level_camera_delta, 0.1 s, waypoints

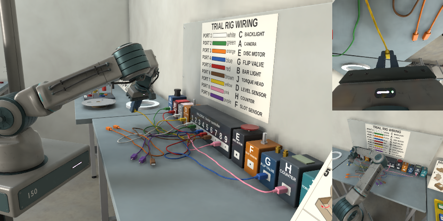R -148 312 1290, -33 87 37, -75 0 -66, 12. Base. Camera 1237, 0 24 97, 100 0 0

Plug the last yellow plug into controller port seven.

R562499419499556501488 B500500500
